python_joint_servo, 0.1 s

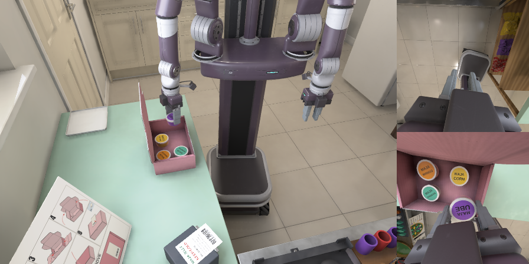R joints 39 2 63 111 -4 2 24, 242 -334 126, 4 -4 -100, -85 -52 -1, 59. L joints 5 0 54 117 -2 8 1, 286 211 155, 1 0 -100, 8 -100 0, 30. Torso joints 756. Base. Camera 1096 -190 833, -73 -4 -68, -2 100 -3
right.servo_j([0.673, 0.029, 1.091, 1.934, -0.077, 0.034, 0.425])
right.gripper.move(0.059)
left.servo_j([0.096, 0.008, 0.949, 2.037, -0.028, 0.141, 0.014])
left.gripper.move(0.030)
torso.move(0.756)
base.move(0.000, 0.000, 0.000)

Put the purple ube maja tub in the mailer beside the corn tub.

right.servo_j([0.598, 0.098, 1.138, 1.872, 0.037, -0.040, 0.326])
right.gripper.move(0.054)
left.servo_j([0.097, 0.010, 0.950, 2.035, -0.021, 0.140, 0.006])
